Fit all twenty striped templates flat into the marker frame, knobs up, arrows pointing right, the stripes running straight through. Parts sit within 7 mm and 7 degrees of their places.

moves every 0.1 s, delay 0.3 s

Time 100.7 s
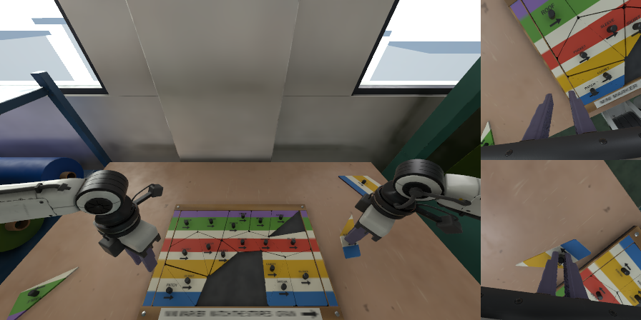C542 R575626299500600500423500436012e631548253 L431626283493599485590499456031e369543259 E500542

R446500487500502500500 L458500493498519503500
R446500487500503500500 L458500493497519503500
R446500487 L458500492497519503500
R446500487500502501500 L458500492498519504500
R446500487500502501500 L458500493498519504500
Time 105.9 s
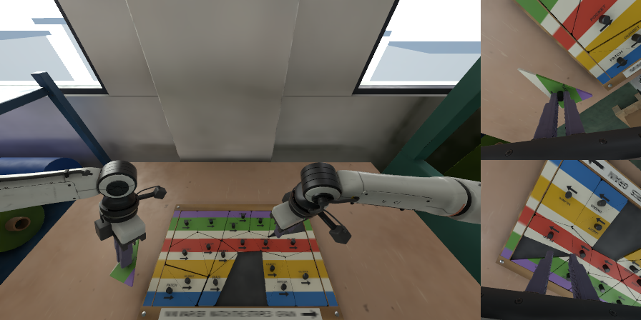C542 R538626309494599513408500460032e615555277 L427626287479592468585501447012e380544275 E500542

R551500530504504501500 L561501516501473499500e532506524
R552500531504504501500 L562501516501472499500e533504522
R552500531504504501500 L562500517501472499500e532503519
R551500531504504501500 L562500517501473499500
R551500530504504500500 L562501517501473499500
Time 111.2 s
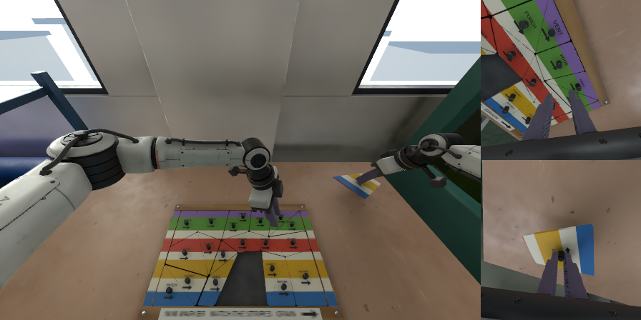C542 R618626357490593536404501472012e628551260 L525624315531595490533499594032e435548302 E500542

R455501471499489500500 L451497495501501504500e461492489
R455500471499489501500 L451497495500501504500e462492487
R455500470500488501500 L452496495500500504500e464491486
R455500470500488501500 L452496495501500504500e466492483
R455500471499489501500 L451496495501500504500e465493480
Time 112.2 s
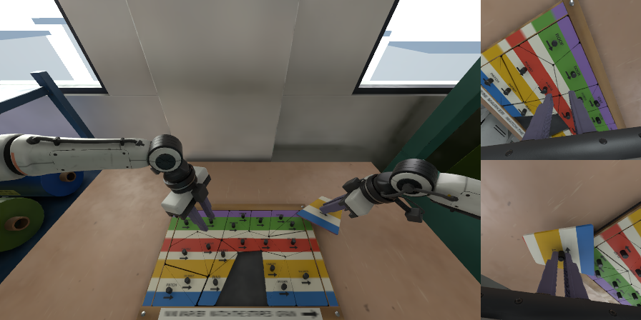C542 R566625322476593528425501434012e633549249 L469619309518598494533500594032e389537284 E500542

R455500471499489500500 L452495495501500504500
R455500470500489500500 L451496495501500504500
R455500471500489500500 L451496495501500504500
R455500471499489501500 L452496495501500504500
R455500471499489501500 L452496495500500504500
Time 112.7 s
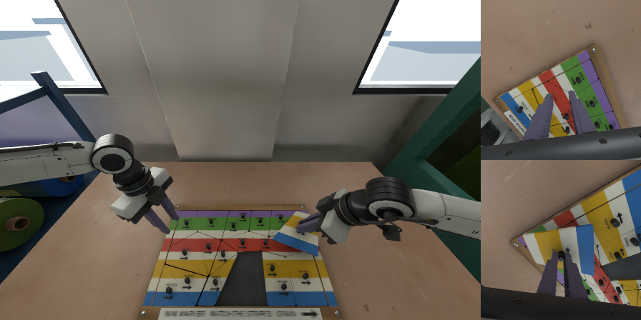C542 R541626306470593523440501420012e628554258 L442617306512599497533499594032e374536266 E500542

R456500471500490500500e473515532 L452496495500500504500
R456500471500490500500e467514534 L452496496501500504500
R457501472500490501500 L454496496501500504500
R461504474500490501500 L458497496501500504500
R470510480500492500500 L467497496501500504500
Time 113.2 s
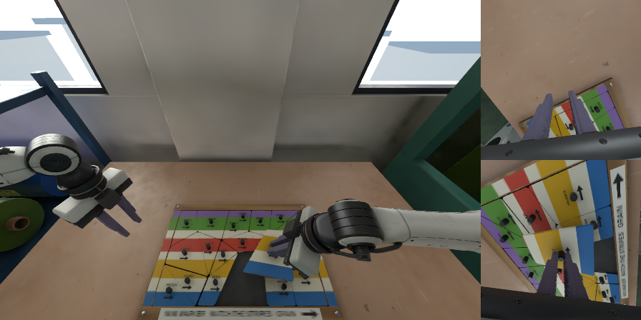C542 R519626292467593517456500410012e618561271 L418615304506600498533500594032e366537251 E500542

R479514487500495500500 L477498497
R489510493 L488499499
L496500500
R500500500
hold
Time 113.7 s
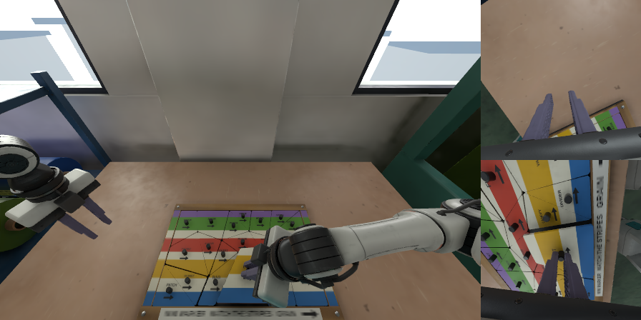C542 R502631281464593512469500405012e601570283 L400613302501600500534500594032e362539237 E500542

R499501500
R499508500
R498514500499500499500
R499512500
R500508500
R500505500
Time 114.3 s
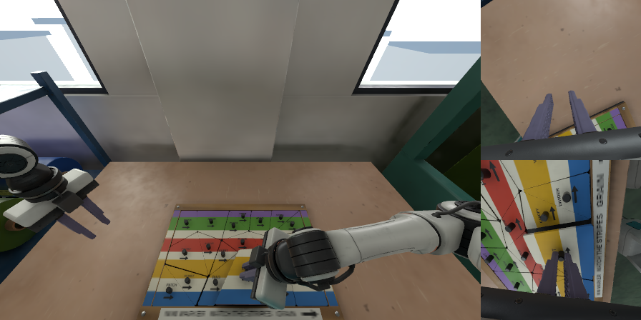C542 R502633280464593512469500405012e600573282 L400613302501600500534500594032e362539237 E500542

R499503500
R499502500
R500502500
hold
hold
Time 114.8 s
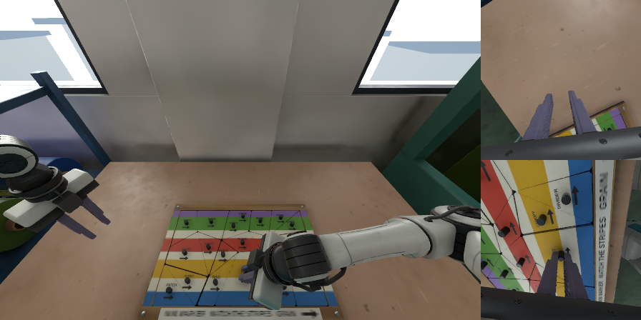C542 R501637280465593511469500405012e599574282 L400613302501600500534500594032e362539237 E500542

R501501500500500500519
hold
hold
hold
hold
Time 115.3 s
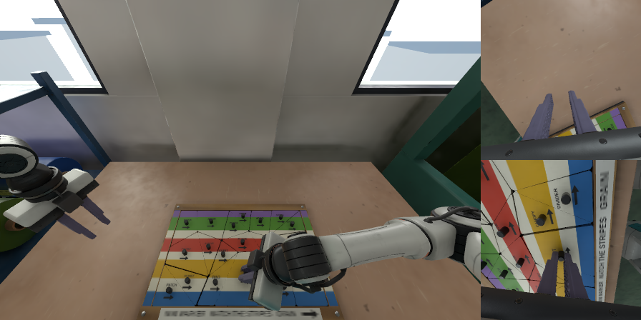C542 R501637281464593512469500405014e600574281 L400613302501600500534500594032e362539237 E500542

hold
R500493500
R500483501
R506476504500500499500
R515474508499500498500
R525478515499500497500e520473498
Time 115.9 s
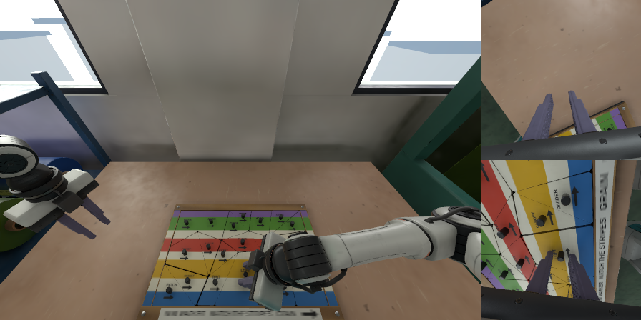C542 R501635281464593512469500405031e600573282 L400613302501600500533500594032e362539237 E500542

R537485521499499496500
R545490524498500495500
R549493524498500495500
R551494522498500494500
R552493520498500494500
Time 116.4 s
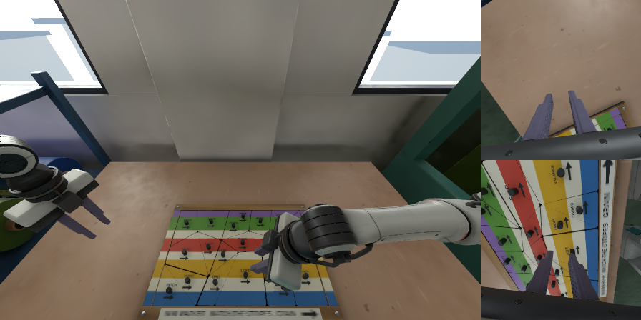C542 R515624288469595510469500405031e613560278 L400613302501600500533500594032e362539237 E500542

R552493518498500494500
R552493516498500494500
R552494513498500494500
R551494511499500494500
R551494508499500494500
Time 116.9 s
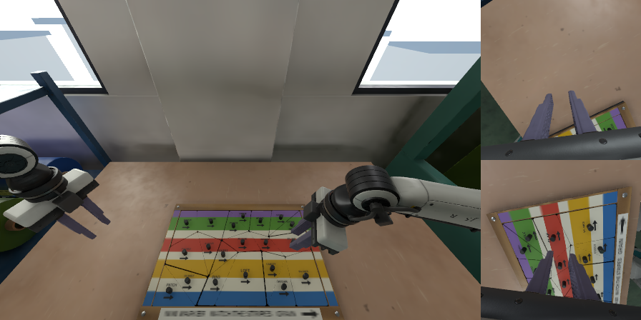C542 R540621299478597507469500405031e625552266 L400613302501600500533500594032e362539237 E500542

R551493505498500494500
R552493503498500493500
R552493501498500493500
R550493499498500494500
R548494497498500495500
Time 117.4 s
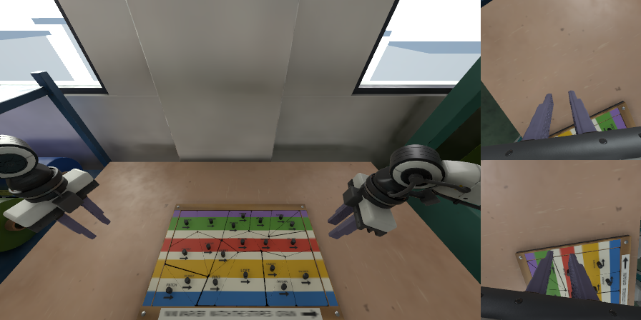C542 R571616304489599503469500405031e633545249 L400613302501600500533500594032e362539237 E500542

R541495496499500495500
R530496496499500496500
R518498497
R508499499
R502500500500500499500
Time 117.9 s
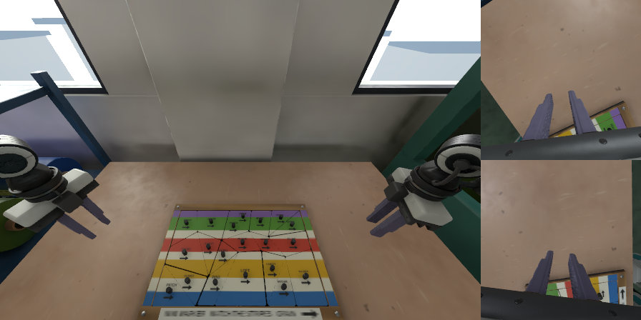C542 R596613303498600501469500405031e636542238 L400613302501600500533500594032e362539237 E500542

hold
R499500500
hold
hold
hold
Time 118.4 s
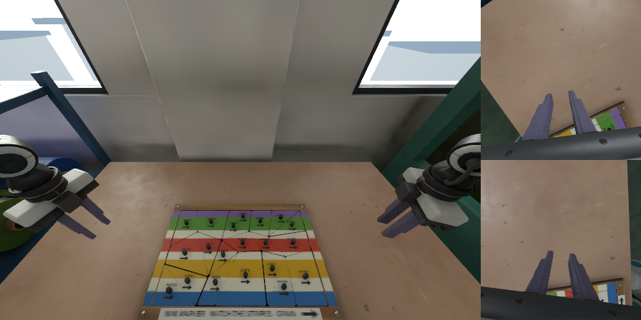C542 R600613303500600500469500405031e636542237 L400613302501600500533500594032e362539237 E500542

hold
hold
hold
hold
hold
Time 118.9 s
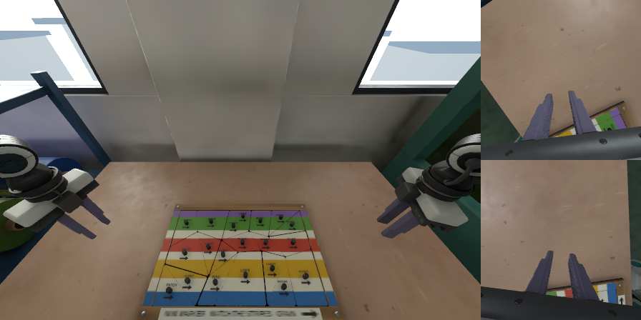C542 R600613303500600500469500405031e636542237 L400613302501600500533500594032e362539237 E500542

hold
hold
hold
hold
hold
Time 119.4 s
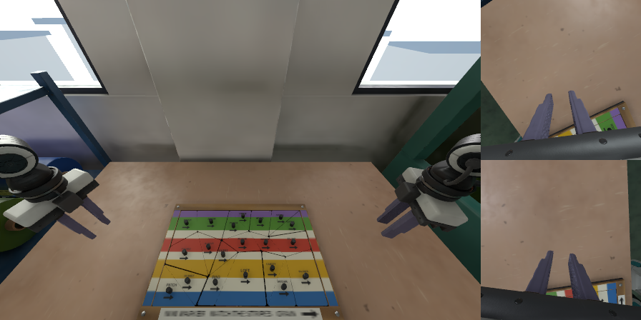C542 R600613303500600500469500405031e636542237 L400613302501600500534500594032e362539237 E500542

done
